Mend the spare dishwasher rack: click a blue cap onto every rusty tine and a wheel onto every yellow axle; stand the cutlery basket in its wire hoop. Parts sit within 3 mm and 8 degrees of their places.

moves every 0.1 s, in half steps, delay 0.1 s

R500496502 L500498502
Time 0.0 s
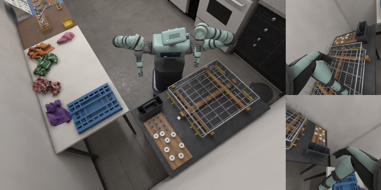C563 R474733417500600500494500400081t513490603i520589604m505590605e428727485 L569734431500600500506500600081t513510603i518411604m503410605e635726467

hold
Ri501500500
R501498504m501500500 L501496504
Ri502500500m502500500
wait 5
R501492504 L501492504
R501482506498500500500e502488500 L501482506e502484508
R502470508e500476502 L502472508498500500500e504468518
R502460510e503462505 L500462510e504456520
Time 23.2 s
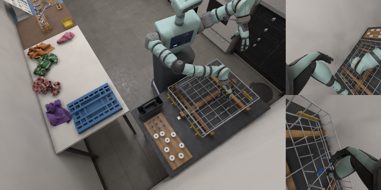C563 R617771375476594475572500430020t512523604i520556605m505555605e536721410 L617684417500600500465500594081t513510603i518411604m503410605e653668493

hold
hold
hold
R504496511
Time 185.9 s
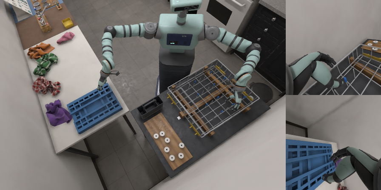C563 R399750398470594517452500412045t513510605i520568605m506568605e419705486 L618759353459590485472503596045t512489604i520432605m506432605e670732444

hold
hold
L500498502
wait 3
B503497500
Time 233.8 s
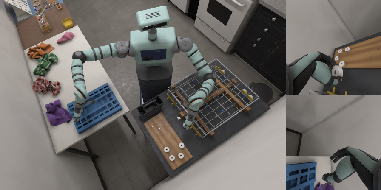C563 R365751341468594511467500405045t513510605i520568605m506568605e370705431 L549771326494600495526506596030t513483604i520441605m505439605e596756405

L596452550508484529500
L598458552509484527500
L600468553510484529500e559490570
L598480552508482529500e551498573
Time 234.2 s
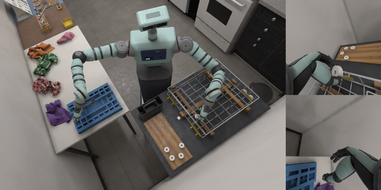C563 R365750341468594511467500405045t513510605i520568605m506568605e370705431 L568761337474596499514505599030t513483604i520441605m505439605e612752419

L582490545507482527500e540500566
L562496535507484525500e524502550
L534498518505490517500
L509498506t502483496i499508498m500508498
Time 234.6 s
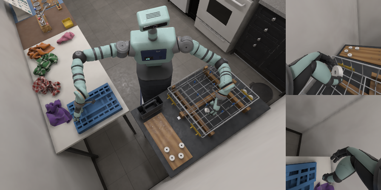C563 R365750341468594511467500405045t513510605i520568605m506568605e370705431 L583760346455590499501502600030t513483604i520441605m505439605e621752433

Lt502486497i499507498m500507498
hold
hold
hold
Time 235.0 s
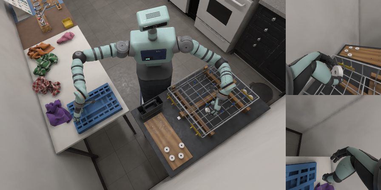C563 R365751340468594511467500405045t513510605i520568605m506568605e370705430 L584760346454589499500501600031t513483604i520441605m506439605e621752434

B498502505
B491508519
B482514536
B476518548
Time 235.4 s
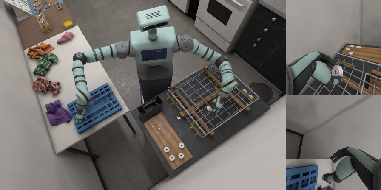C563 R371752337468594511471501404045t513510605i520568605m506568605e372705429 L589760351455589498496500600031t513483604i520441605m506439605e624752439

B475519548
B480515538
B490508521
hold
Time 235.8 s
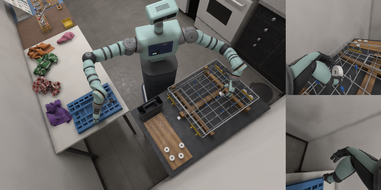C563 R399748335465594505483499401045t513510605i520568605m506568605e386705423 L614759377454589491484502599031t513483604i520441605m506439605e634752467

hold
hold
hold
hold
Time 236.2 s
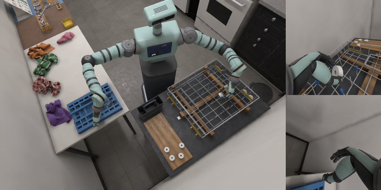C563 R397752331466594506484501401045t513510605i520568605m506568605e387705422 L612760373455589492483501599031t513483604i520441605m506439605e635752468

hold
hold
hold
L497498496
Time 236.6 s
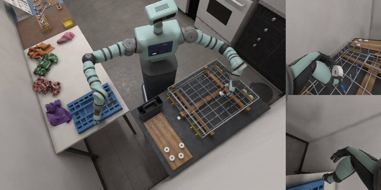C563 R398750333466594506484500401045t513510605i520568605m506568605e388705422 L613760375455589491483501599031t513483604i520441605m506439605e635752469

hold
L508496519501496506500
L522498540503490516500
L537500564504488522500
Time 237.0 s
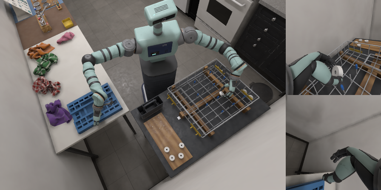C563 R398751333466594506484500401045t513510605i520568605m506568605e387705422 L615760378451587491480499598031t513483604i520441605m506439605e636752473

L549502584507486523500
L553502593507486523500t501483496i499508498m499508497e504504591
L554502595507488523500t501481496i499509498m499509497e497506586
L554502597507488523500t501480495i498510498m499510497e492504583
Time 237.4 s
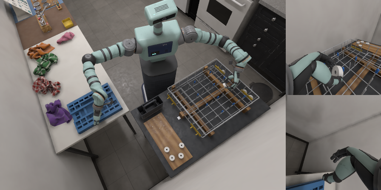C563 R398750333466594506484500401045t513510605i520568605m506568605e388705422 L625760397437577488471491595030t513483604i520441605m505440605e636753492

L552502598508486521500e488504582
L547502601508486521500e483506579
L541502604507488523500
L537502605507488523500
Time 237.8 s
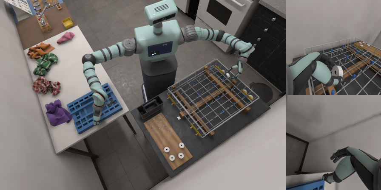C563 R398750333466594506484500401045t513510605i520568605m506568605e388705422 L634761416428568485464482591030t513483604i519441605m505440605e634754506

L531504606507488523500
L527510607507488523500
L525520607509488523500
L521540598509488523500e460514555
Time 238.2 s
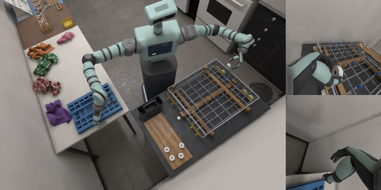C563 R398750333466594506484500401045t513510605i520568605m506568605e388705422 L642763441418554479458470586030t513483604i519441605m505440605e625754527

L517560586507488523500
L514580569507488523500
L511594553506488521500
L506600542506486521500
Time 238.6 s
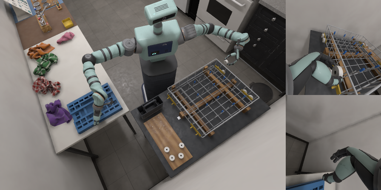C563 R398750333466594506484500401045t513510605i520568605m506568605e388705422 L644777455413542474457460581030t513483604i519441605m505440605e619758533

L503598536506486521500e471542498
L490574520505490517500
L474544501504496509500
L475518495502498502500t500481495
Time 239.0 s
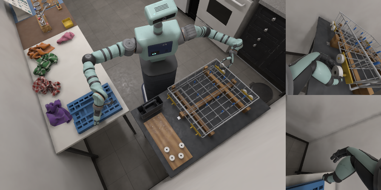C563 R398750333466594506484500401045t513510605i520568605m506568605e388705422 L643795461410530467456451575030t513483604i519441605m505440605e612767533

Lt500486497i500507498m501507498
hold
L500496502500500500500
hold
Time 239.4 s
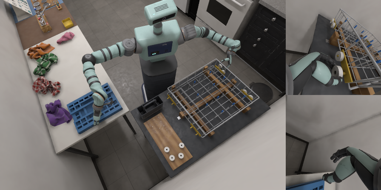C563 R398750333466594506484500401045t513510605i520568605m506568605e388705422 L641797460410530467456450575031t512483604i520441605m506439605e610768534

L499496504
L495496507
L495496505
L495496503
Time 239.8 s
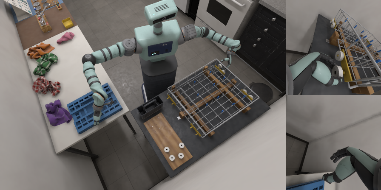C563 R398750333466594506484500401045t513510605i520568605m506568605e388705422 L641797460410530467456450575031t512483604i520441605m506439605e610768535

L491496498
L489496494
L486496493
L484498493t502487498i499506499m499506498
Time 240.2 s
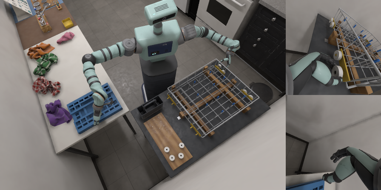C563 R398750333466594506484500401045t513510605i520568605m506568605e388705422 L639796459410530467456450575031t512483604i520441605m506439605e609769535

L482498493t501494499i499503499m500503499
L487496496t501500500i500499500m500501500
L494496499t500501500m500499500
Lt500502500i500499500m500499500
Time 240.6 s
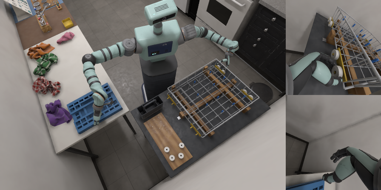C563 R398750333466594506484500401045t513510605i520568605m506568605e388705422 L636797458410530467456450574033t512484605i520439605m506438605e608769536

L498496502t500503500i500498500m500498500
Lt500504500i500496500m500497500
Lm500496500
hold
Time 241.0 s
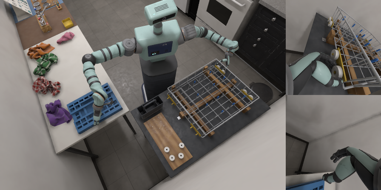C563 R398750333466594506484500401045t513510605i520568605m506568605e388705422 L636796458410530467456450575041t512488605i520436605m505434605e607769536

L500496502i500498500m500499500
L509496506t501500500
L519498513t501496500i500502500m500502500
L519498513500498498500t501491500i500508500m500508500
L511500512500496498500t500488500i500512500m500512500
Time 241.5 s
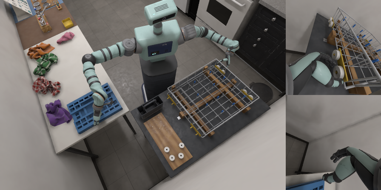C563 R398750333466594506484500401045t513510605i520568605m506568605e388705422 L638796459410530467456450575041t512488605i520435605m505434605e609769535

L504500509499494496500t500491500i500508500m500509500
L499500506499492494500t500495499i499502500m500503499
L497500505499492494500t500500499i500502500m500502500
L497502505499492494500t500499500i500501500m500501500
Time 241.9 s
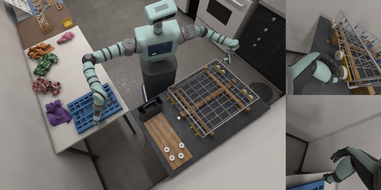C563 R398750333466594506484500401045t513510605i520568605m506568605e388705422 L640797460413532463451452573020t513477604i520445605m505444605e607769537

L499500504499494496500t500494499i500504499m500504499e484512503
L499500504499496496500t500501501i500502500m500502500
L498500502t500501500i500501500m500501500
L496498501500498500500t501494498i499504499m500503499
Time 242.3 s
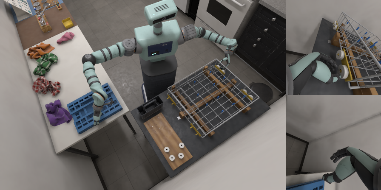C563 R398750333466594506484500401045t513510605i520568605m506568605e388705422 L639798461416535459446454571016t513475604i520447605m505447605e603772538

L494496499t500499500i500500501m500501500
L491496498t500496500i500502500m500502500
L489498494t500491498i499504499m500504499
L484498493t500501501i500499500m500499501
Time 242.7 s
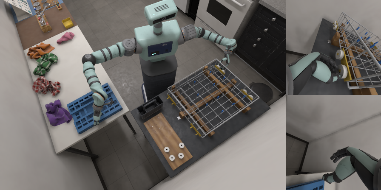C563 R398750333466594506484500401045t513510605i520568605m506568605e388705422 L638798460416535458446454570013t513473604i520448606m505448605e602772538

L480498490t500503501
L475498489i501497501m500497501
L471496487t500507502
L469496486t500508502
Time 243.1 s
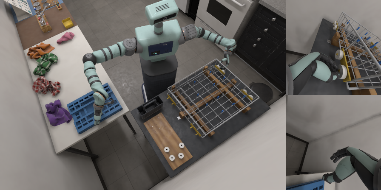C563 R399750333466594506484500401045t513510605i520568605m506568605e388705422 L638798460417535457445454570008t513469603i519449605m506447606e602772538

L469498486t500510502i501496501
Lt500511503
Lt500512503
Lt500513503i502496502
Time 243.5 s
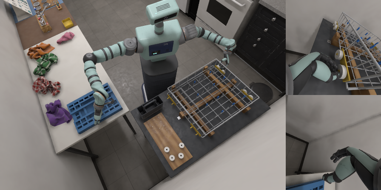C563 R399749334466594505484500401045t513510605i520568605m506568605e388705422 L638798460417535457444454569008t513469603i519448604m506447605e601772539

L471498485t500518503i502493502m500497500
L487496494t501526502i502486502m500491500
L505490507t501535501i503477501m500486500
L519462515501504494500t502540497i502470499m500483500
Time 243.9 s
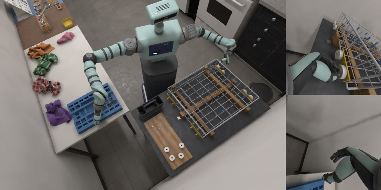C563 R399750334466594506484500401045t513510605i520568605m506568605e388705422 L638798460417535457445454570015t512473603i520447605m506444605e601772539

L528430517502504489500t501522498i500480499m500482500e529460511
L523406512504504489500t500509499i498487499m500482500e530448517
L509394502504504487500t499504500i498491500m500482500e527442521
L495396483503506485500i499493499e529446513
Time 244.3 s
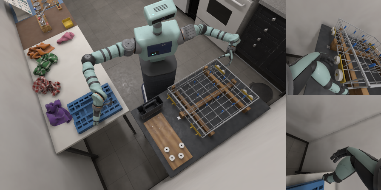C563 R397751333466594506484500401045t513510605i520568605m506568605e388705422 L642784462418541460444456570075t513508603i521417605m506423606e607764541

L484402460503506485500
L473426434504504487500
L466454411504504487500
L464476401503504485500
